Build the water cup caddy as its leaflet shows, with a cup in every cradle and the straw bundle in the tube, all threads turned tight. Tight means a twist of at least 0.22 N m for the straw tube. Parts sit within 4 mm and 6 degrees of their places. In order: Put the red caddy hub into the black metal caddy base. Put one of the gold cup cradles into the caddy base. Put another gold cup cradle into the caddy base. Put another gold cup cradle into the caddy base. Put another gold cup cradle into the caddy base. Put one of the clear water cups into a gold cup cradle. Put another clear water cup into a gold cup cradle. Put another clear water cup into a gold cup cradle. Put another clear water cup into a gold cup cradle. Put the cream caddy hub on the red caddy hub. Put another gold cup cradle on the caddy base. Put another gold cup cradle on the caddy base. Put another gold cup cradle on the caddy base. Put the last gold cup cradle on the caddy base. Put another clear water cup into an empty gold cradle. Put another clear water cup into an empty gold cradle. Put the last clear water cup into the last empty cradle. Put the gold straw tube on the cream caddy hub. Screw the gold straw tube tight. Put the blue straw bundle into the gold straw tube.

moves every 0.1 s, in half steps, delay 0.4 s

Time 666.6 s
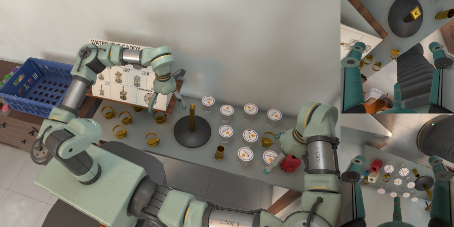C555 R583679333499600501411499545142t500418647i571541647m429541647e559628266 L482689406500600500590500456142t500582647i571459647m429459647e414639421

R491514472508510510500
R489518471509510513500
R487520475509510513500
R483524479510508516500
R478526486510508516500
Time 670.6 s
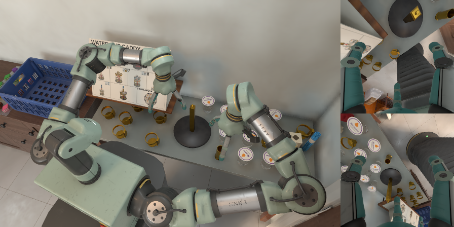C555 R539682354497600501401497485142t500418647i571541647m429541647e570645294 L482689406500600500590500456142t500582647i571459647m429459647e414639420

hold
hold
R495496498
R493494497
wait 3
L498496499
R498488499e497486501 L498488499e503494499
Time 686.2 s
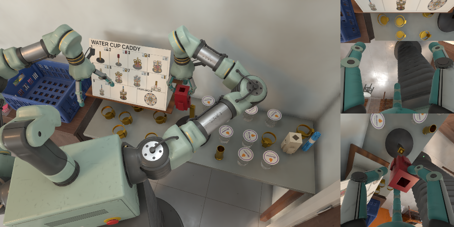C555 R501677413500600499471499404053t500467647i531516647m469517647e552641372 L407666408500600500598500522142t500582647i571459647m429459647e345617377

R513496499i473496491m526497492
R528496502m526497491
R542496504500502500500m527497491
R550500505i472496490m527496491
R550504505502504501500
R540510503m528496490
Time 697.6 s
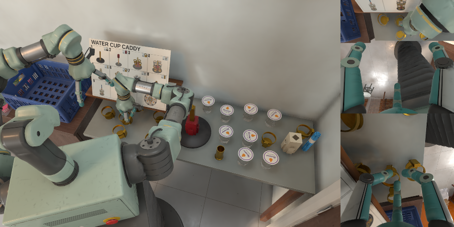C555 R426739422492600494415490448024t500480647i517510646m483510647e498683400 L407666408500600500598500522142t500582647i571459647m429459647e345617377

R465514510
hold
hold
R499498497
hold
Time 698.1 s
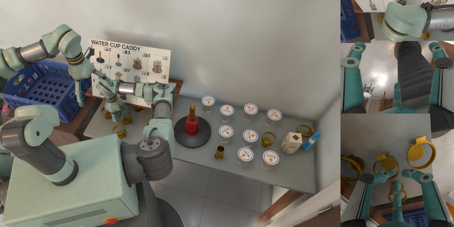C555 R413745427499600499408499460024t500480647i517510646m483510647e480680404 L407666408500600500598500522142t500582647i571459647m429459647e345617377

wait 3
R501498498
hold
hold
R503508499
R503518499t500504500i497498500m504498500
R503526499t500505500i496498500e491510496
R501526498t500505500i496498500m504497500
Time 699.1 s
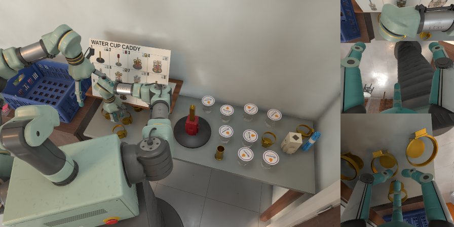C555 R411746428500600500407500462024t500480647i517510646m483510647e477680404 L407666408500600500598500522142t500582647i571459647m429459647e345617377

Rt500505500i496498500m504497500
R501508498t500505500i496498500m504497500
Rt500505500i496498500m505498500
R501500498501502498500t500505500i496497500m505498500
Rt500505500i496497500m505497500
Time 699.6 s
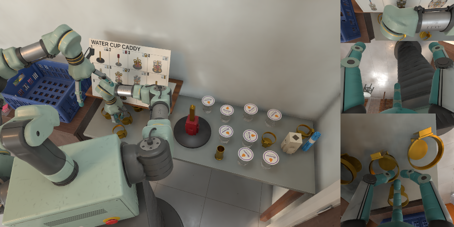C555 R411750428500600500407500462015t500485647i514508647m487508647e477682403 L407666408500600500598500522142t500582647i571459647m429459647e345617377

Rt500501500i495497500m501499500
R499498497500500500500t500504498i496498498m505496497
Rt500509494i490494493m511493492
Rt500514492i485490489m517489488
Rt500515491i485490488m516489488
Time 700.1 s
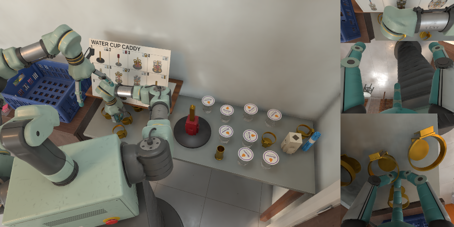C555 R411751428501600500407501463003t500492648i509505647m492506648e476682403 L407666408500600500598500522142t500582647i571459647m429459647e345617377

R501486498t500514492i486490489m515489489
R501470498i489490491m511489491
R513460495
R533462491
R560470483i489490491m510488492
R584476474
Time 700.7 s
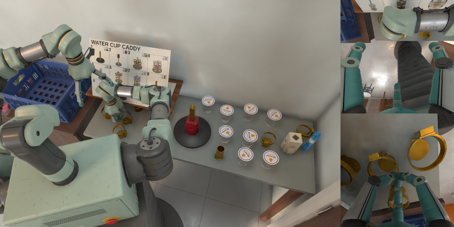C555 R411751428501600500407500463000t500493646i505505645m497505645e476682403 L407666409500600500598500522142t500582647i571459647m429459647e345617377

R602478469
R616476462i490489491m508488492
R623472457
R624468449
R620464442
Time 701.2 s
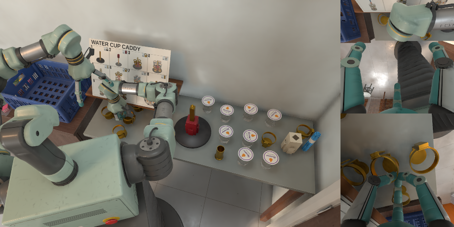C555 R419745426500600500407500463000t500492647i505504645m497504645e485679404 L407666408500600500598500522142t500582647i571459647m429459647e345617377

R614458437t500516491i491490492m507488493
R608454435
R605448429
R603446428502498496500
R603446432502496490500i492490493m506487494
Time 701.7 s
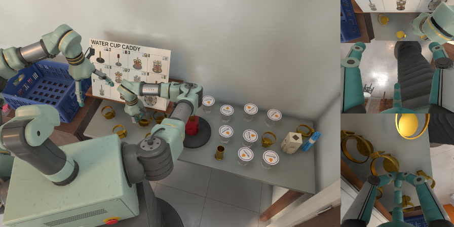C555 R443740418500600500407500463000t500492647i505503645m497504644e510676399 L407666408500600500598500522142t500582647i571459647m429459647e345617377

R598458452505494485500
R590478486506492481500
R575500518508490477500
R558518542510490478500
R544524548509492480500t500517490i493490494m505487494
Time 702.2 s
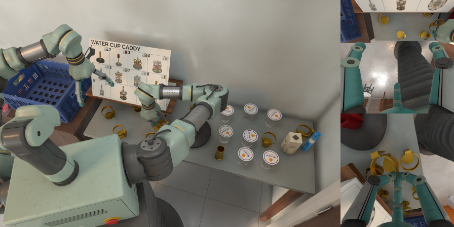C555 R465730404501600501407502462000t500492647i505503645m497504645e532668389 L407666408500600500598500522142t500582647i571459647m429459647e345617377

R531526547507494484500
R523522537506496487500
R518520523504496491500
R514514513
Rt500518489i495489494m504487494
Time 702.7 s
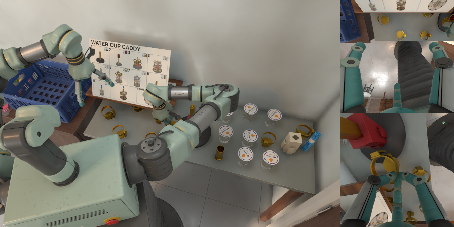C555 R480730407515599507411516457000t500491647i505503644m497503645e539663385 L407666409500600500598500522142t500582647i571459647m429459647e345617377

R504500500503500499500
hold
hold
hold
R501502492503502493500
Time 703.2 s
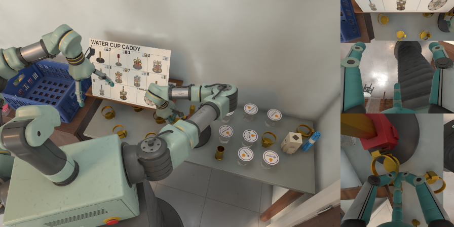C555 R484734412520597510413522456000t500491647i505503645m496503645e538664385 L407666408500600500598500522142t500582647i571459647m429459647e345617377

R503506488506504487500
R503512488506504487500
R500512489507502490500
R501510492
Rt500519488i496489495m504488494
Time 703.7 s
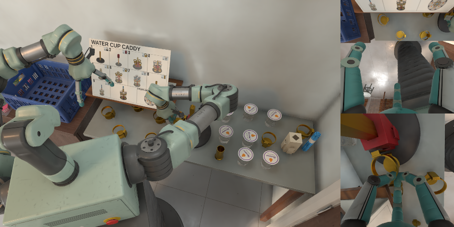C555 R485735412520597510413523456000t500491647i505503645m496503645e538664385 L407666408500600500598500522142t500582647i571459647m429459647e345617377

R499500497501500498500
hold
hold
hold
hold
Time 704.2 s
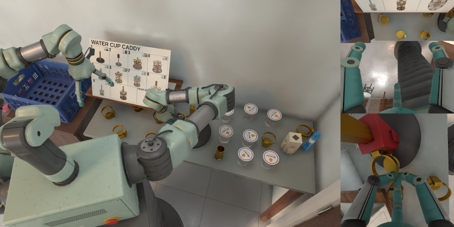C555 R486737411527595514414530458000t500491647i505503645m496503645e536665387 L407666409500600500598500522142t500582647i571459647m429459647e345617377

hold
R499500497
R499506497
R499510497
R499512497
R499512497
R499512497
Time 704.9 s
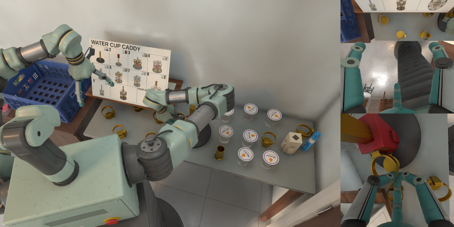C555 R486738411528595513414531458000t500491647i505503645m496503645e536666387 L407666408500600500598500522142t500582647i571459647m429459647e345617377

R499512497
R499512497
R499512497
R499512497
R499512497
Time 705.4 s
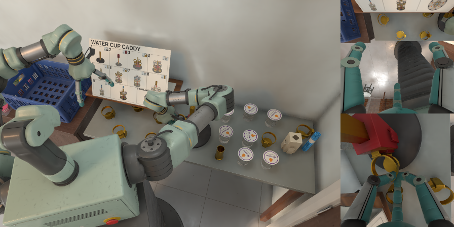C555 R486740411528595513414531458000t500491647i505503645m496503645e536667387 L407666409500600500598500522142t500582647i571459647m429459647e345617377

R499512497
R499512497500502500500
R499510497
R499510497
R499512497
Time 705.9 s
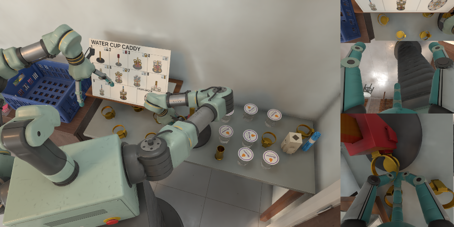C555 R486743411528595513414531458000t500491647i505503645m496503645e535669386 L407666408500600500598500522142t500582647i571459647m429459647e345617377

hold
R499504497
R499500497
hold
hold
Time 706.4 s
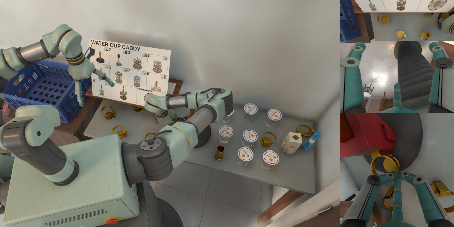C555 R486747411528595513414531459000t500491647i505503645m496503645e535671386 L407666409500600500598500522142t500582647i571459647m429459647e345617377

Rt500518489i495491495m505490495
Rt500509495i498495498m502495498
Rt500499500i501500500m499500500
Rt500498500i502501500m498501500
Rt500498500i503501500m497501500
Rt500497499i504501500m496501500
Rt500492500i508504501m491504501
Rm489505501
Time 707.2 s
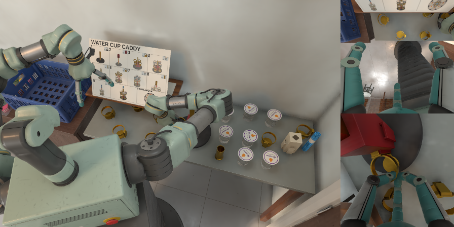C555 R486747411528595513414531459000t500490647i505504645m496504645e535671386 L407666408500600500598500522142t500582647i571459647m429459647e345617377

Rt500495500i506504501
Ri504502501m496502501
hold
R497484497
R497464497t500499500i502501500m499500500
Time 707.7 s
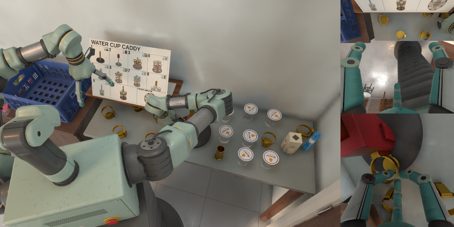C555 R486748411528595513414531459018t500482647i513508646m486509646e535671386 L407666408500600500598500522142t500582647i571459647m429459647e345617377

R495436496500490500500t500491500i509505500m492504500
R493412492499474502500t500483500i516509500m485509500
R485402484498452505500t500476500i521512500m479512500
R476406476495430506500t500479500i519511500m480511500e527438494
R466422467492412507500i513508500e523444493
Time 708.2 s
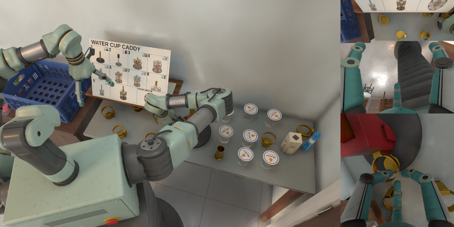C555 R486745411528595513414531459023t500480647i517509646m483510646e535671386 L407666409500600500598500522142t500582647i571459647m429459647e345617377

R458440461490402508500
R452460461488394508500
R449474462487390505500m499501500
R449488466486386502500
R448498470484384502500
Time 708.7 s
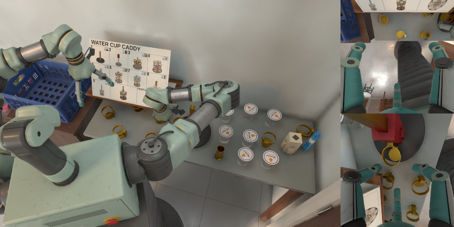C555 R482729408519596519432527432077t500453647i540523646m460523647e539660385 L407666408500600500598500522142t500582647i571459647m429459647e345617377

R446510474483382499500
R445520475484380497500
R446530478485382495500e454494539
R448540479488384492500
R453552483491390491500
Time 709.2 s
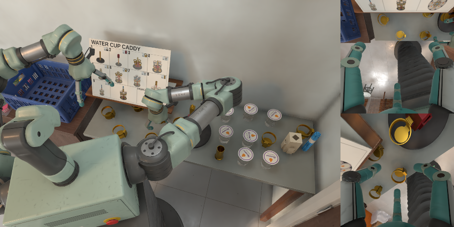C555 R472724401501599517499517401082t500452647i542524646m458524647e540655385 L407666408500600500598500522142t500582647i571459647m429459647e345617377

R458564486492398490500
R468566488493416492500
R480562491496438494500
R490544493497460497500
hold
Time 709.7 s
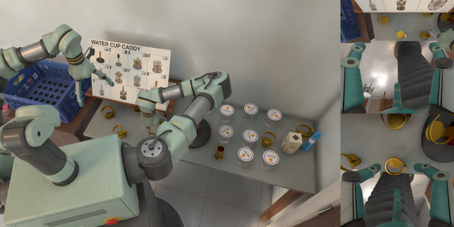C555 R461732397496600504577505437082t500452647i542525646m458524647e532655393 L407666409500600500598500522142t500582647i571459647m429459647e345617377

hold
R499500497
hold
hold
R499506497503502499500
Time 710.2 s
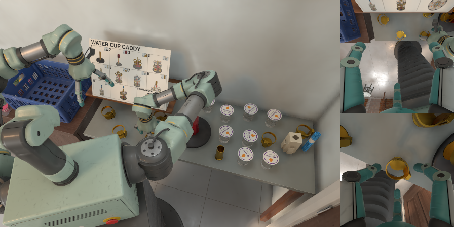C555 R458742396500600500595500467082t500452647i542525646m458524647e523659397 L407666409500600500598500522142t500582647i571459647m429459647e345617377

R500516500503504499500
R501530498
R500538500501504498500t500504500i496498500m504498500
R499538497t500507500i494496500m506497500
R499530497t500509498i488493498m512493498
R499518497t500503500i498499500m502499500
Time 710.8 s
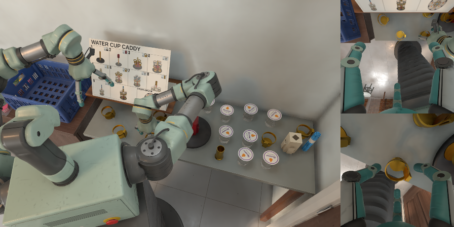C555 R458744396500600500595500468082t500452647i542525646m458524647e523659397 L407666408500600500598500522142t500582647i571459647m429459647e345617377

Rt500504500i496498500m504498500
Rt500513498i485492497m515491497
Rt500527491i468482486m532481486
Rt500532487i463478480m538478479
Rt500526491i470482486m531482485
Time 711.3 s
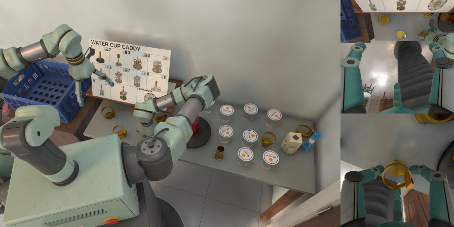C555 R458751396501600500594500466066t500459646i535520646m465520646e522664397 L407666409500600500598500522142t500582647i571459647m429459647e345617377

Rt500519494i477486491m524485490
Rt500515496i481489494m519487493
Rt500512497i485491495m516489495
Rt500511497i486493496m514490496
Rt500510498i487493497m512491497
Ri488494497
R496496498
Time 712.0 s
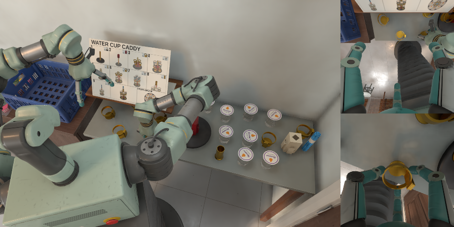C555 R458751396501600500594500466060t500461646i532518646m467519646e522664397 L407666408500600500598500522142t500582647i571459647m429459647e345617377

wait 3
Rt500509498i490494497m512492497
hold
hold
R499476497500502500500
R501452498500506500500
R506414505500514500500
R517386512500524500500
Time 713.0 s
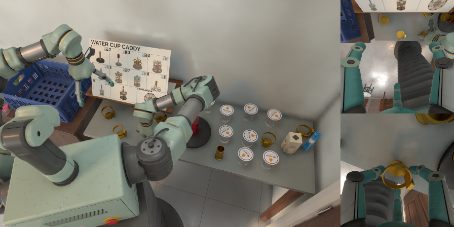C555 R458751396501600500594500466061t500461646i532519646m467519646e521664397 L407666408500600500598500522142t500582647i571459647m429459647e345617377

R532368526500534500500
R550364536500542500500
R566374549500550500500e566424460
R577386559500556500500
R587402565500562500500
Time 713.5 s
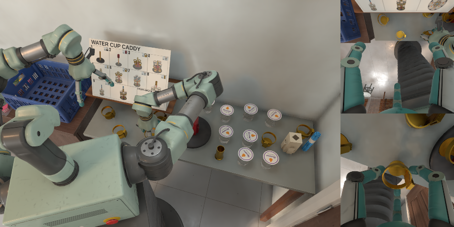C555 R459738398500600501591500458061t500461646i532519646m467519646e524658397 L407666409500600500598500522142t500582647i571459647m429459647e345617377

R593414571500566500500
R601432574499568497500
R602446577499570497500
R605470574499572497500
R606494572501574498500
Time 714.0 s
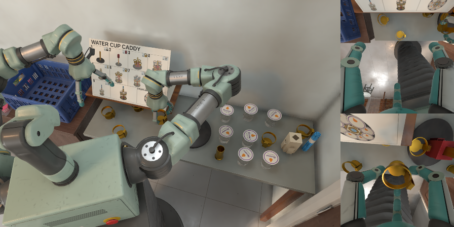C555 R474715409500600501569500428061t500461646i532519646m467519646e538644388 L407666408500600500598500522142t500582647i571459647m429459647e345617377

R604524567501572498500
R603550559501570498500
R597578548501566498500
R591596537503562499500
R572606515503554499500
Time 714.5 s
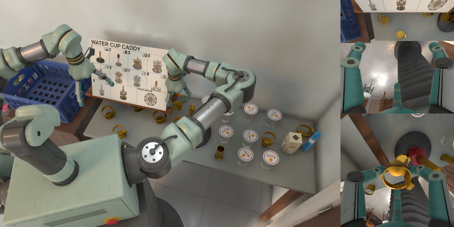C555 R495708424501600500526499403061t500461646i532519646m467519646e547641379 L407666409500600500598500522142t500582647i571459647m429459647e345617377

R555606494503546499500
R529586476501534498500
R511562466500522500500
R498534471
hold
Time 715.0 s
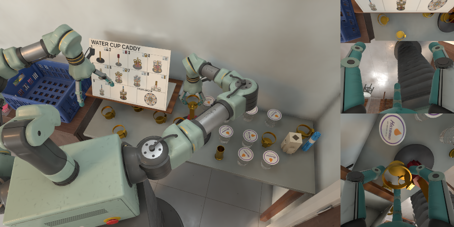C555 R513725432500600499482499402061t500461646i532519646m467519646e550648375 L407666409500600500598500522142t500582647i571459647m429459647e345617377

hold
hold
hold
R498496495503502499500
R498498490
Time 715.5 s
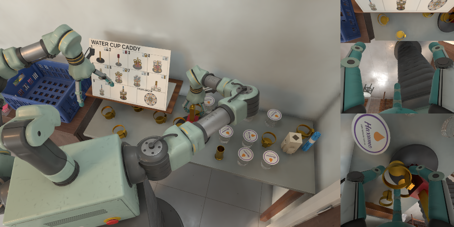C555 R516736428500600499470499405061t500461646i532519646m467519646e552653372 L407666408500600500598500522142t500582647i571459647m429459647e344617377

R498500486502504501500
R499500487
R500502489e499498502
R499504493e494500508
R497508497e494500508
R497510497
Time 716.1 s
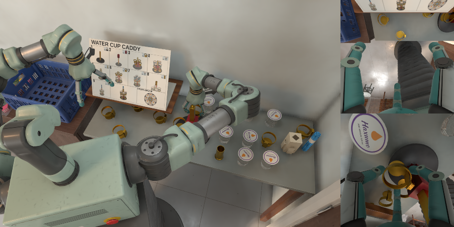C555 R516736427501600500469500405061t500461646i532519646m467519646e552653372 L407666409500600500598500522142t500582647i571459647m429459647e345617377

R497510497
R499510497i490493497m511491496
R499510497
R499512497
R499512497
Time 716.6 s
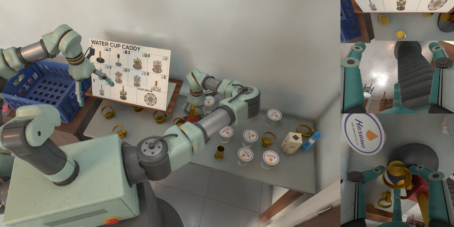C555 R516739426500600500468500405061t500461646i532519646m467519646e553653371 L407666409500600500598500522142t500582647i571459647m429459647e345617377

R499512497t500511498i488493497m513491496
R499512497
R499512497t500512497
R499512497t500511497
R499512497
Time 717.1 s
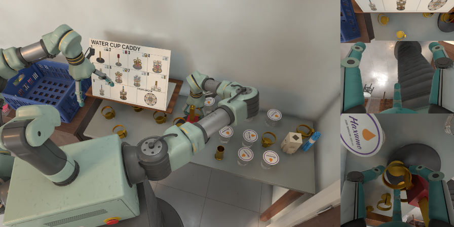C555 R516741426500600500468500405061t500461646i532518646m467519646e552654372 L407666408500600500598500522142t500582647i571459647m429459647e345617377

R499510497i490494497m512492496
R499510497
R499510497i489493497m513491496
R499512497t500512497i488492496m514491495
hold
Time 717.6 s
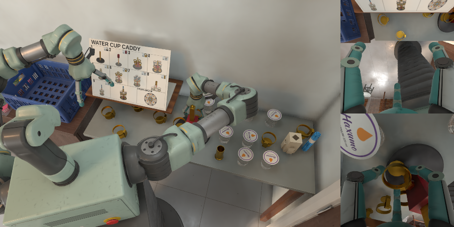C555 R516745426500600500468500405060t500461646i532518646m466518646e551655373 L407666408500600500598500522142t500582647i571459647m429459647e345617377

R497504497
Rt500513497i487492496m515490496
Rt500514497i486492496
Rm516490495
R499496497i486492496
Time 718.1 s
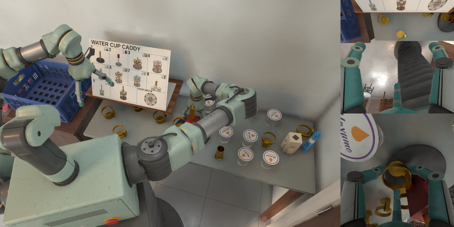C555 R516747426500600500468500405060t500461646i532518646m466518646e551657373 L407666408500600500598500522142t500582647i571459647m429459647e345617377

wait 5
R499498497t500507498i493496498m508495498
Rt500499500i499500500m501500500
Rt500498500i501501500m499501500
Rt500498500i502501500m498501500
Rt500497500i503502500m497502500
Rt500497500i503502500m497502500
Ri504502500
hold
R499486497i502502501m499501501 L488500497t500492500i493504500m507504500
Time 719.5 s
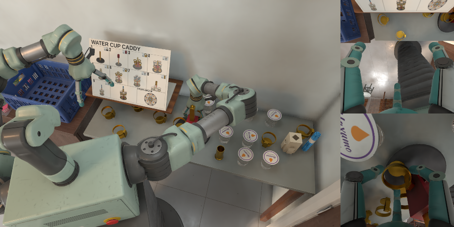C555 R516747426500600500468500405065t500458646i534519646m465520646e551657373 L407666408500600500598500522142t500582647i571459647m429459647e345617377

R499466497m499501501 L469502495t500488500i489506500m511506500
R498444499 L439512494t500489500i490506500m510506500
R496424498i501500500 L407526493t500491500i491505500m509505500
R496412500501498498500 L382542493t500494500i490506500m510506500
R496402500500494500500 L374554493t500495500i490506500m510506500
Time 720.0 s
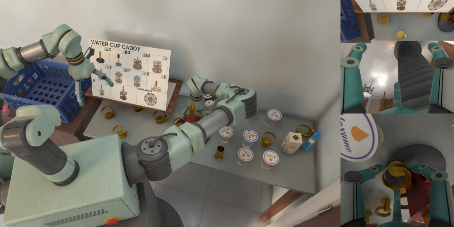C555 R516747426500600500468500405072t500456646i538521646m462522646e551657373 L407666409500600500598500522142t500580647i569460647m431460647e344617377

R492388499500488500500 L391560495t500495500i491505500m509505500
R489370500500482500500 L424560494t500493500i490506500m510506500
R480354500500476500500t500496500i503502500m496502500 L458546496t500492500i496502500m504502500
R467344500500470500500 Lt500492500i496502500m504502500
R448350498498464499500m497502500 L493510497t500492500i497501500m503502500
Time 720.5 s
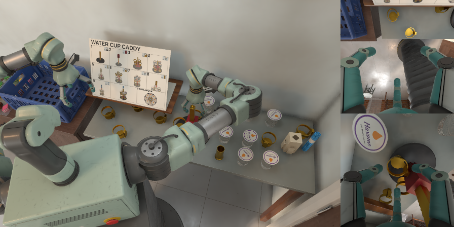C555 R515731426500600501470501405074t500455646i539522646m461522647e553652371 L387674408500600500598500522105t500564647i551471647m449471647e329621372

R425366497498458499500e465444543 Lt500500499i495503500m505503500
R401398495498452499500t500499500 Lt500489499i480512496m520512496
R380436490500446500500 Lt500497500i500501500m500500499
R366474486500442500500 Lm495497500
R357506482500438500500 Lt500502500i510494501
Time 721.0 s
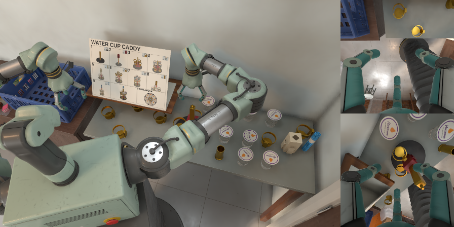C555 R511705427500600501486501401080t500452646i542524646m458524647e554643370 L380681408500600500598500522087t500553647i544474647m456475647e321626369

R355528476500436500500 Li504497500
R355544472500434500500 Lm499499500
R356556468500434500500
R359564467499434502500
R362570466499436502500
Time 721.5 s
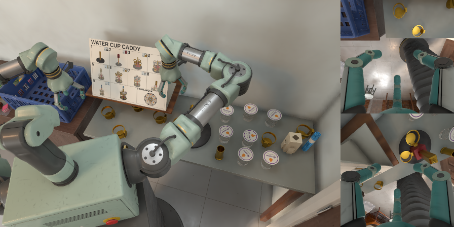C555 R485694426500600501527500404081t500451646i542524646m458524647e543636382 L380681408500600500598500522081t500549647i542476647m458476646e321626368

R363574462501438503500
R366580461501440503500
R366584461501442503500
R367588464500446500500
R369592465500448500500
